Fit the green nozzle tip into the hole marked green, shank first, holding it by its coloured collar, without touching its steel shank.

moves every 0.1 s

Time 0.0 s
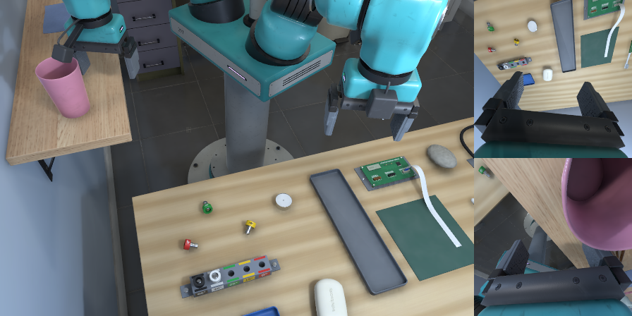C550 R436614404500600499401500512094 L551603351500600499599500489094

L500500500500500500460
L497501500500503500460
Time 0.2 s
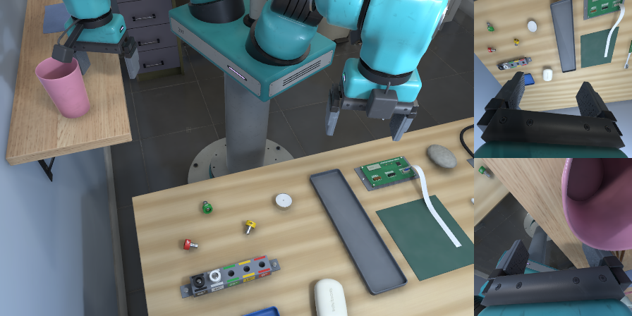C550 R437614404500600500401500512094 L551603351500600499599500489091

L493503500500507500460
R500500500 L485508500501515499465
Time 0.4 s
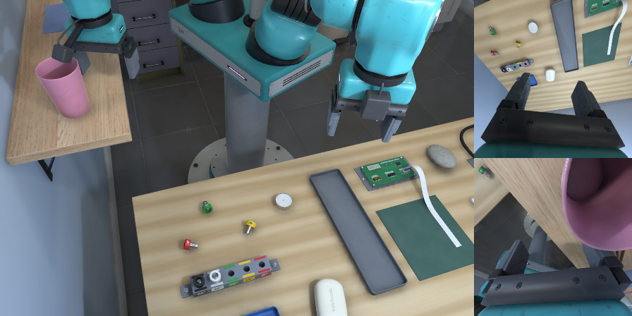C550 R437614404500600500401500512094 L549604351500600499598500481068

L477513500501524499500
L469517501501532499500
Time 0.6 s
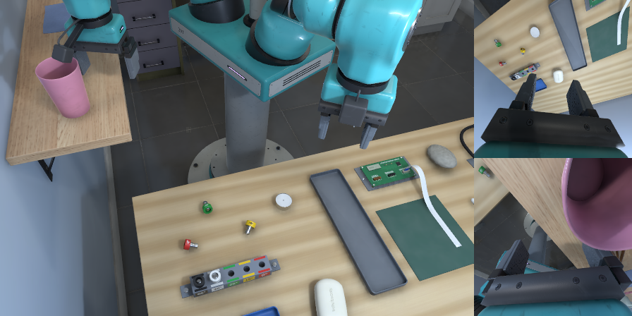C550 R437614404500600500401500512094 L543607351501600500592499461050

L464520501501538499500
L461522501501540499500
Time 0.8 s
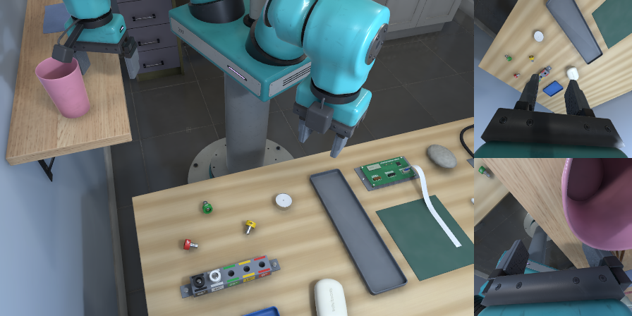C550 R437614404500600500401500512094 L535612351503600500576498435047

L461523501501539499500
L462524500502539499500
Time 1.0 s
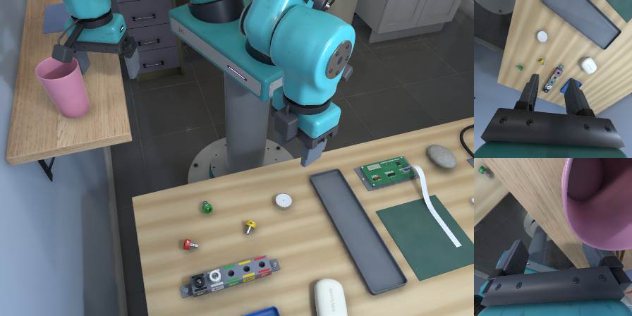C550 R437614404500600500401500512094 L528616352504600500559498420047

L463524500502539499500
L464525501502539500500
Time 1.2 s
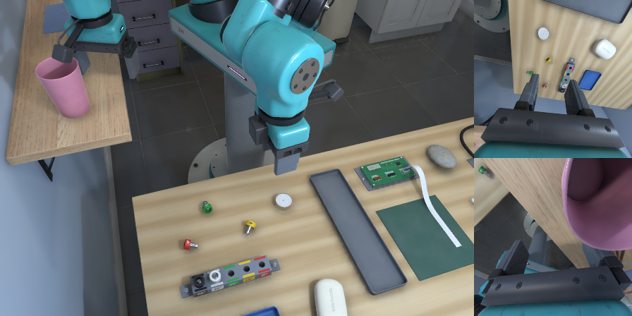C550 R437614404500600500401500512094 L518623352505600501526499403047

L464526502502538500500
L464528501503538500500
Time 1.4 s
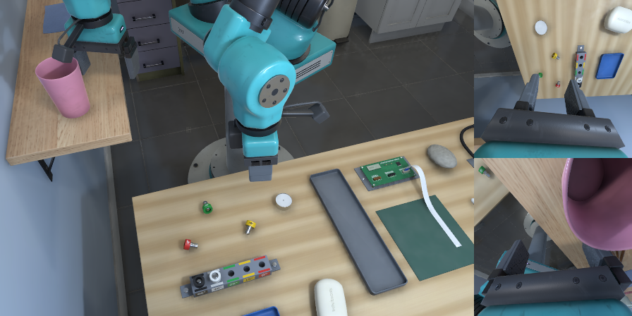C550 R437614404500600500401500512094 L510629352506600501496501400047

L466528501503537500500
L468530501503536500500
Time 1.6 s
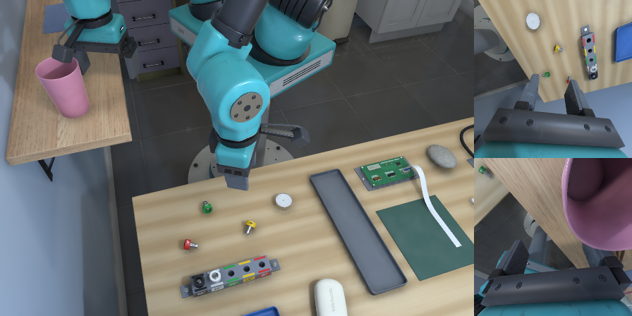C550 R437614404500600500401500512094 L504634352507600502475503403047

L469531502503536501500
L471534502503535501500
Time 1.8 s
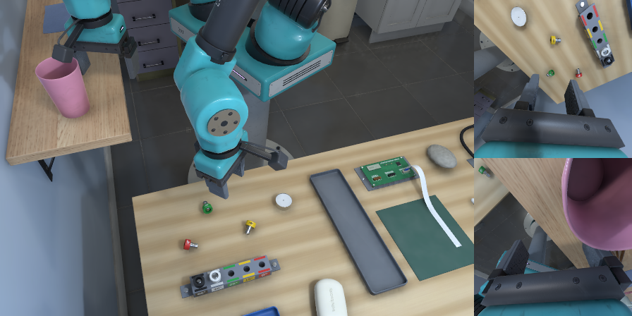C550 R437614404500600500401500512094 L495642353507600502443506418047

L473535502503534500500
L478537503504532500500
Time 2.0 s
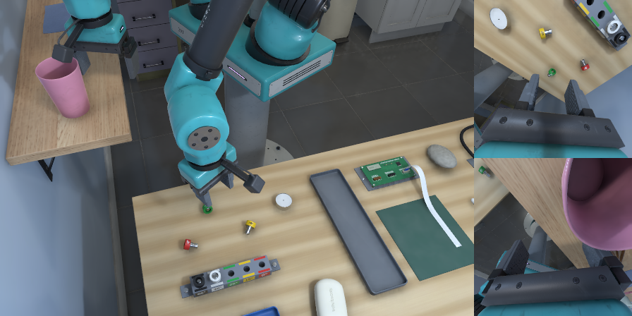C550 R437614404500600500401500512094 L489651353508600503424508435047

L483538503505527500500
L489535503505521500500
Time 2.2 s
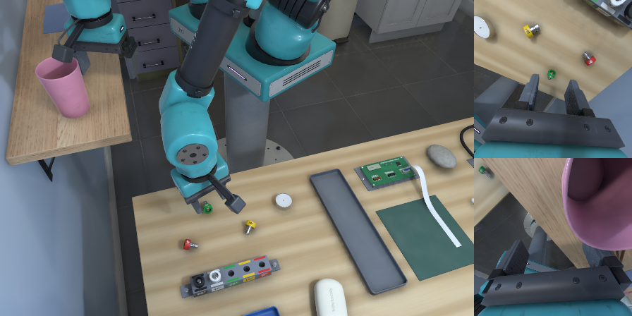C550 R437614404500600500401500512094 L486659354510599505413511452047

L495530503504514500500
L499521502503508500500
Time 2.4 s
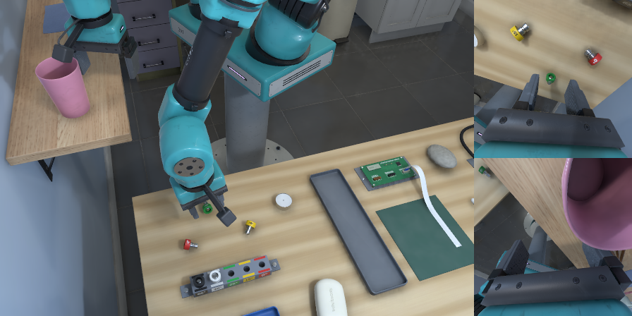C550 R437614404500600500401500512094 L486665355510599507409513460047

L500513501
L500507501
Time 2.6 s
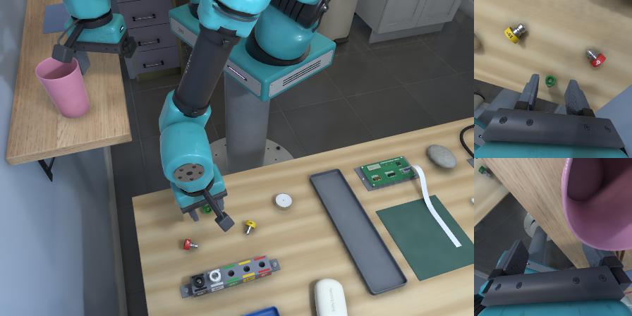C550 R437614404500600500401500512094 L486667355511599508408513462047

hold
hold
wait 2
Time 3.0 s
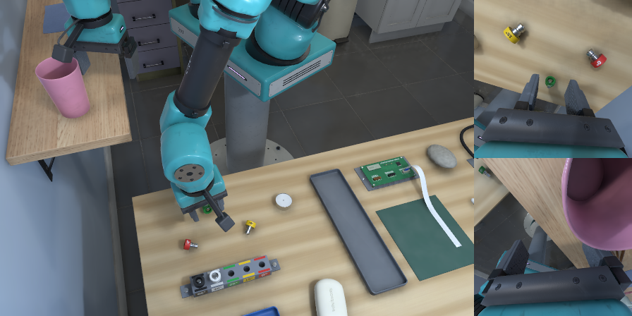C550 R437614404500600500401500512094 L485668355510599508409513462047

L501505501501500499487
L502511502
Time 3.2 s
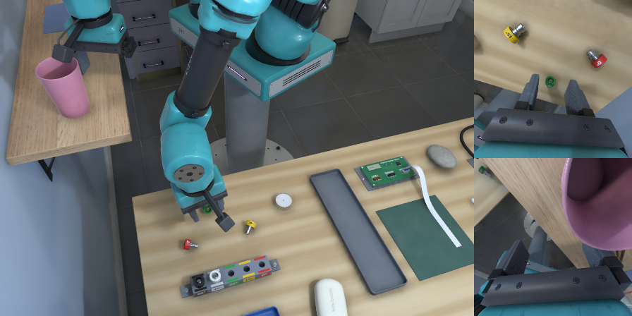C550 R437614404500600500401500512094 L486668355511599508409513462047

L503516502500499500500
L503516502
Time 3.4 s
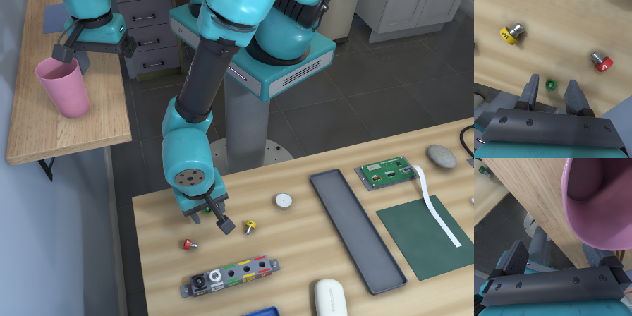C550 R437614404500600499401500512094 L486672355511599509409514461047

L502514502
L501511502500500500500
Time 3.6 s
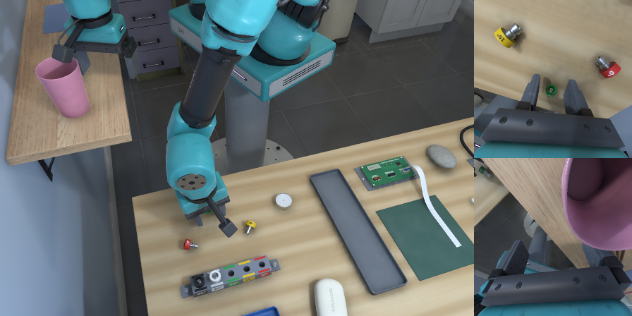C550 R437614404500600499401500512094 L487675356511599509409513461039

L501507501
L501504500
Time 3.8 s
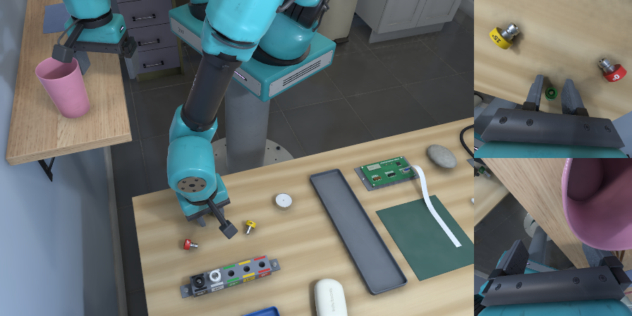C550 R437614404500600500401500512094 L487677356511599509409514461034

hold
hold
